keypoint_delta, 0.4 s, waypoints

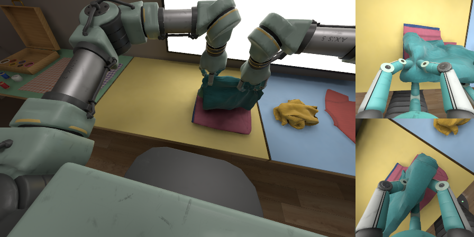R 295 339 406, 31 90 31, -9 35 -93, 7, tips 0 -13 144, 10 6 143, -7 6 143. L 140 328 448, 14 94 31, 92 -24 30, 9, tips 0 12 143, 9 -6 143, -12 -5 143. Base. Camera 544, 0 81 58, 100 0 0

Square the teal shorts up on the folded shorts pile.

R512451572501503497498506481t500522486i474485479m523484480 L512457565503504492494505488t500481488i475515480m526513480 B500500500
